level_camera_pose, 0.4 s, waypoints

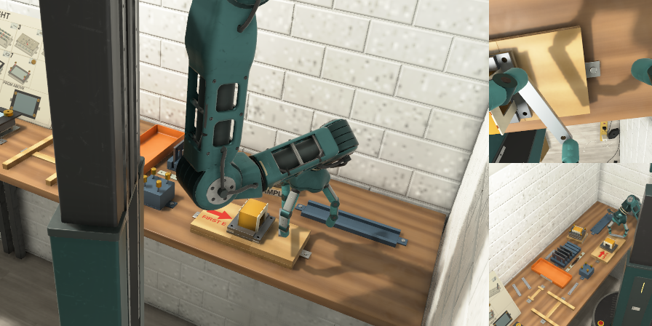R 184 703 949, 0 100 0, 45 0 -89, 103, tips 0 -52 153, 60 34 153, -50 29 153. Base. Camera 794, 5 52 85, 100 -9 0
R546676487500600500545500411103t500500500i500500500m500500500 B500500500

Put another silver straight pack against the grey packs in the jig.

R539679490500600501512500401088t500517497i500500499m519489498
